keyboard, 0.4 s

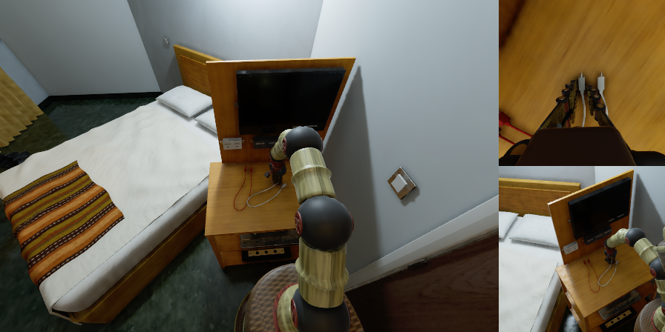R 182 958 707, 13 98 12, 65 0 -76, 19. Base. Camera 1741, 0 75 66, 100 0 0

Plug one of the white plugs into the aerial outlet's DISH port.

> r1 x19
